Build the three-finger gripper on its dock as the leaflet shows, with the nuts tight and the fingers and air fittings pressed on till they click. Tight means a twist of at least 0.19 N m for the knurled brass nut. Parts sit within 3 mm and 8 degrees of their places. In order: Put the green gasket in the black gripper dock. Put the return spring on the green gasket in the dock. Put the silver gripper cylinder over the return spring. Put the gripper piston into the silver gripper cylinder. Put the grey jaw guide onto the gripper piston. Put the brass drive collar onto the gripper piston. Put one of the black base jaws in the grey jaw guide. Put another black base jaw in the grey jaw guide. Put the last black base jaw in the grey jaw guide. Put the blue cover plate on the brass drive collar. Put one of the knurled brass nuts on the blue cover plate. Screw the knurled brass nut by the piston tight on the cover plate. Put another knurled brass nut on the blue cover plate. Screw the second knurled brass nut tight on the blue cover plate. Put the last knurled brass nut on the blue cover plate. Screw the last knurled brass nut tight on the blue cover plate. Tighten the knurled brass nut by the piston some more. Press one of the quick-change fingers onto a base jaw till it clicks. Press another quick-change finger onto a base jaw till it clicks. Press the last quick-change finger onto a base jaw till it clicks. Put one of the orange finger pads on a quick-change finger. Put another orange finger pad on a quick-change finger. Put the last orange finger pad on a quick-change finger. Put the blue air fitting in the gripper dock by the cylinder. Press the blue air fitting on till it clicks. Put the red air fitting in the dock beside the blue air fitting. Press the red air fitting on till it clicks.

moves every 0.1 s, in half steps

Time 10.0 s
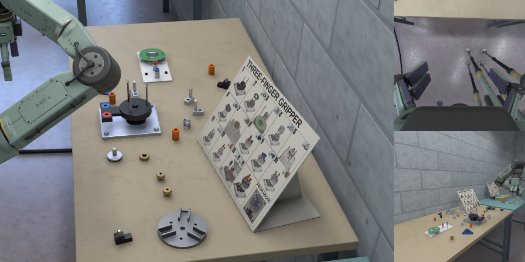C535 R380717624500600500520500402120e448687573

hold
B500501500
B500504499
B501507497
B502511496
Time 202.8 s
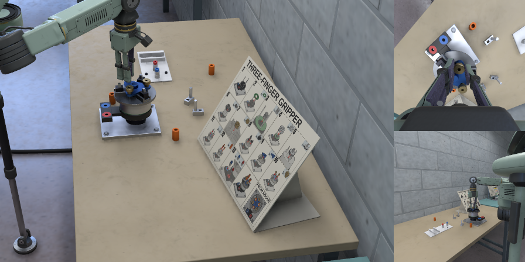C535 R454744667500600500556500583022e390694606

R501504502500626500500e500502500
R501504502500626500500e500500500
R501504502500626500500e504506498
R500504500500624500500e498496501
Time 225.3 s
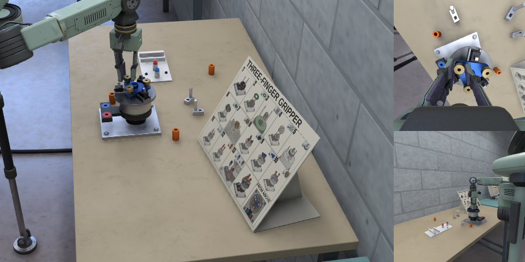C535 R455745667500600500597500477022e388691607

hold
hold
R499500503500516500500
R499500503500528500500e502502499
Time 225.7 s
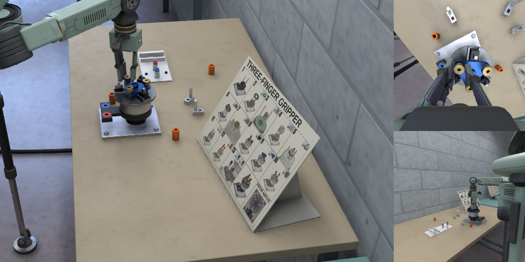C535 R455745667500600500596500471022e388691607

R499500503501522502500
hold
hold
R499500503502502499510
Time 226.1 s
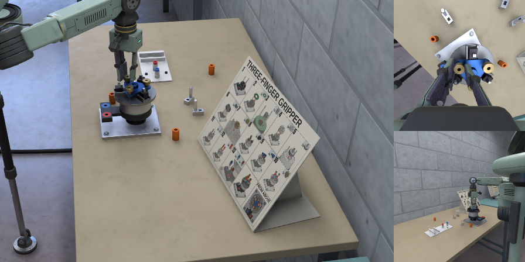C535 R455745667500600499592500462022e388692607

R499500503502502499507
hold
hold
hold
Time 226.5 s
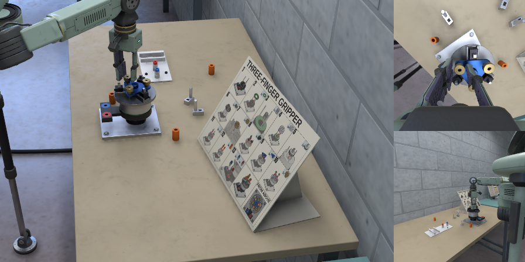C535 R454745667500600500592500461029e388692606

R500494500
R500486500500492500500
R500482500500452500500
R500482500498410501500
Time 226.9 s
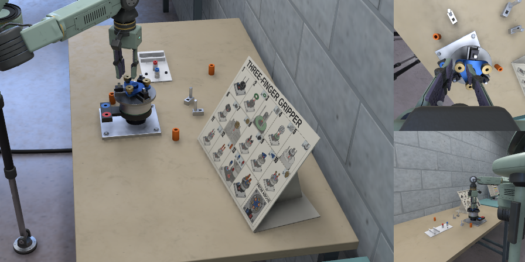C535 R454742667500600500598500482029e388693606

R504486498500386500500e530552489
R508490499500382500500e535556491
R516494496500380500500e525532498
R523498492498380501500e521514504
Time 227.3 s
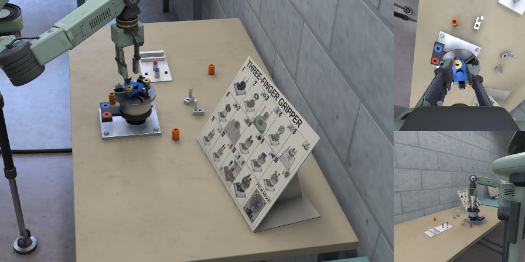C535 R457740667500600500580500560029e394702605

R529500487498380501500e514498507
R534500488500380500500e518508506
R536500487500382500500e514498507
R537500489500380500500e517500508
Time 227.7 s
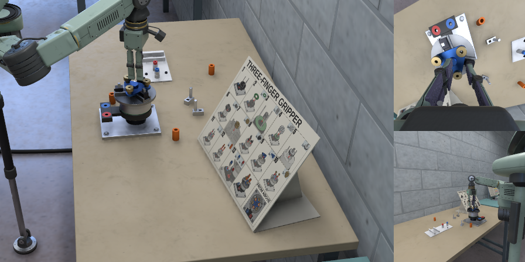C535 R463740664499600500508500600029e398703606

R535500490500378500500e512494508
R527502491502380499500e511502506
R518504492499382498500e503498503
R511506495499382498500e504504500
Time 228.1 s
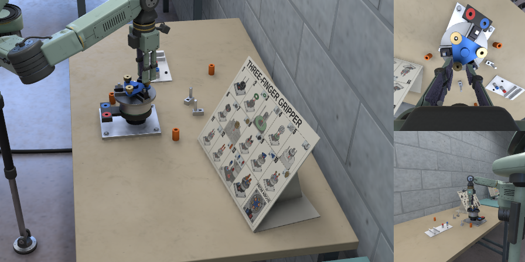C535 R469741662500600500430500572029e400702608

R506510498500382500500e499500498
R502514499500382500500e503512497
R499514498500380500500e497504497
R498512501500380500500e498510496
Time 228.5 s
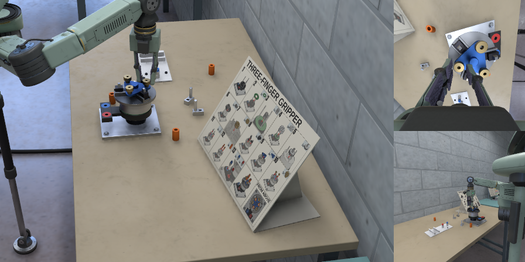C535 R469743662500600500400500497029e401703607

R499510498500378500500e495498498
R500508500500378500500e499504498
R500504500500382500500e497498499
R500504500500380500500e502504499
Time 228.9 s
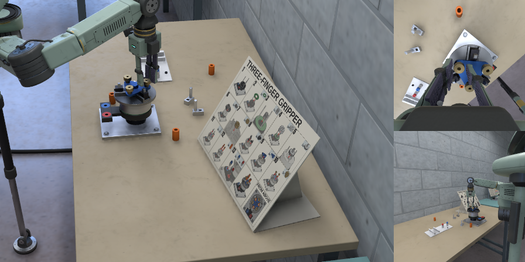C535 R469745662500600500437500422029e400704607

R502502499500382500500e500500500
R500500500500398500486e498496501
R500500500500476500500
R500500500500562500500e488464507
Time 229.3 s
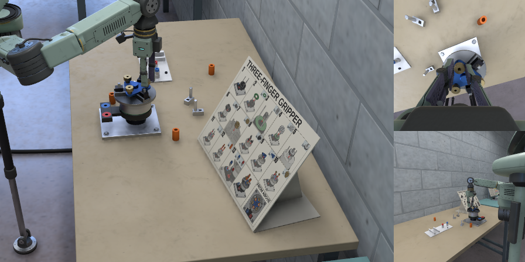C535 R469745662500600500474500404023e400703607

R500500500500612500500
R500500500500620500500
R500500500500620500500e493484503
R498500501500622500492e494490502
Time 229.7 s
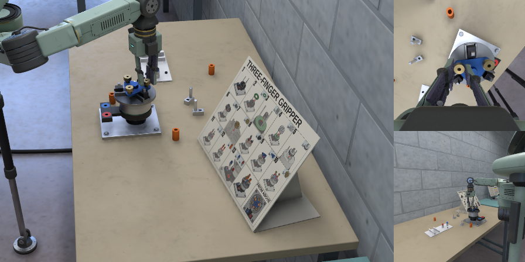C535 R469745662500600500411500455022e397695609

R498500501500622500500e502504499
R498500501500622500500e498496501
R498500501500620500500e502504499
R497500499500620500500e496494502
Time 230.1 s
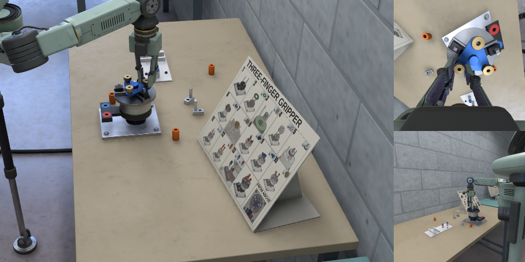C535 R469745662500600500408500539022e397695609

R497500499500620500500e499504498
R497500499500620500500e502502499
R496500502500620500500e504506498
R496500502501622502500e501498502
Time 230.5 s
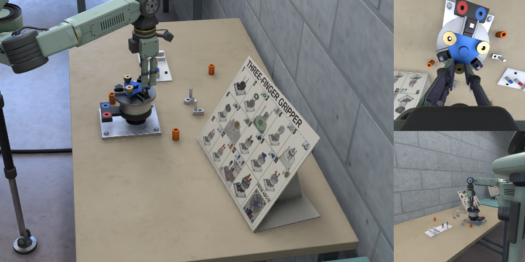C535 R469745662501600500469500595022e397695608

R496500502501622502500e503502501
R496500502501622502500e501498502
R496500502501622502500e502502499
R496500502501622502500e501498502
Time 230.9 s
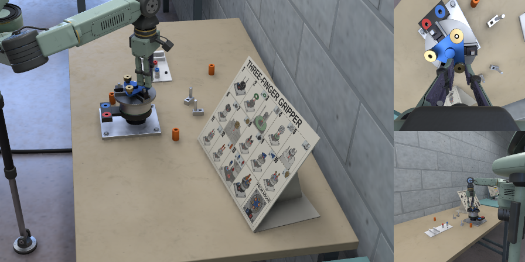C535 R470745661501600499550500586023e397695609

R495500504501624502500e502502499
R492502506501622502500e498498501
R494502507503624501500e500502500
R496502506503622501500e498498501
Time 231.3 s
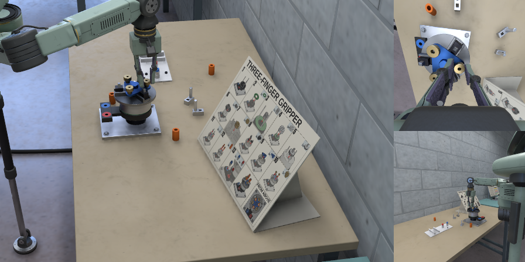C535 R469745662501600500598500518022e397695609

R497502503501622502500e502502499
R498502501501614502500
R499502503500576500500e495486504
R498502501500530500500
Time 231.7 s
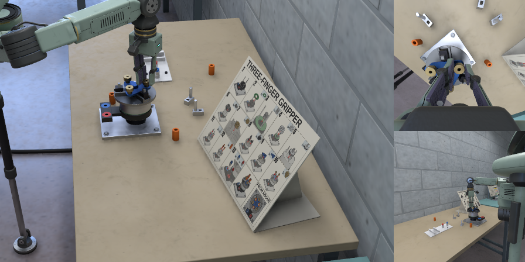C535 R469745662500600499590500456022e396693610

hold
hold
R498502501502516499500
R498502501500528500500
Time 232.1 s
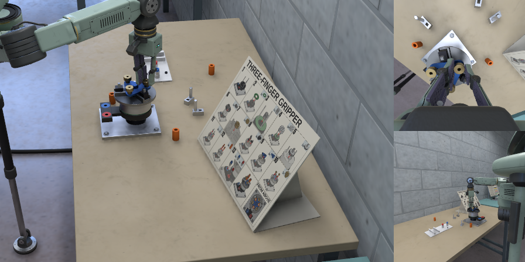C535 R469745662500600500586500449022e396692610

R498502501500522500500
hold
hold
hold
R499504503500502500510
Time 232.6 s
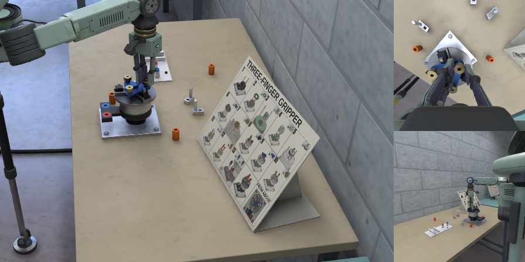C535 R469745662500600499583499444022e396691610

R499504503500502500508
hold
hold
hold
hold
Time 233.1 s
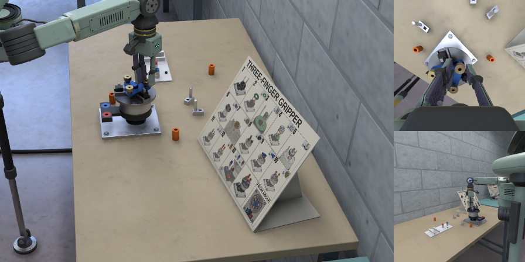C535 R469745662500600499582499443029e396691610

R500494500
R500486500
R500476500
R501470502502496499500
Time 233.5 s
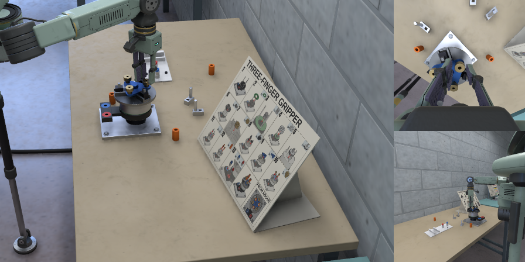C535 R469742662500600499582500443030e395690611

R498466505500480500500
R497464512500462500525
R490472533500446500500e519510505
R483484553501434502500
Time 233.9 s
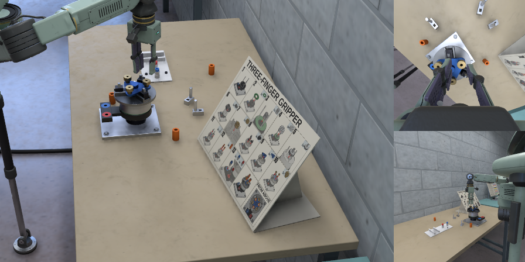C535 R468736665500600500593500464036e397690611

R479492568501426502500
R477496573500422500500
R476498571500422500500
R476498571500422500500
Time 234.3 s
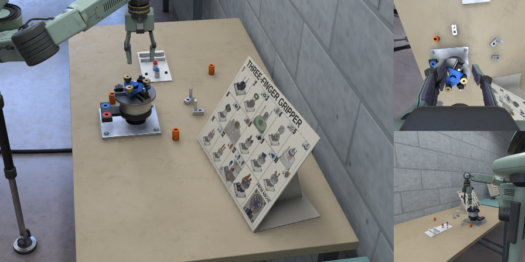C535 R463734679500600500598500518055e404693614

R478500570500422500500e548522521
R478504570500422500500e551526524
R481522562501422502500
R483542551501422502500
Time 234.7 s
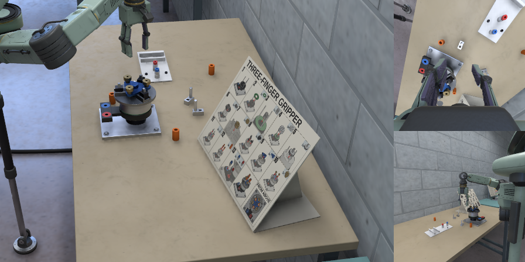C535 R459736694500600500574500568055e414698619

R488560533501424502500e528542505
R493570520500422500500e512530497
R497574508500420500500e508536492
R499572503502422499500
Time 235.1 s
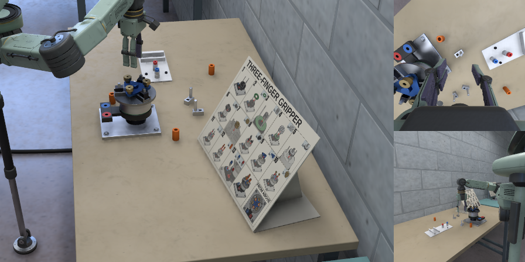C535 R457749698500600499527501596055e418705619

R500566500502430499500
R500556500500442500500
R500540500500456500500
R500530500500470500500
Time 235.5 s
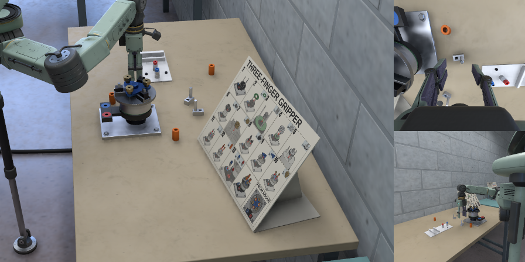C535 R457761699500600500484500599055e420715618

R500518500500482500500
R500508500500490500500
R500504500
hold
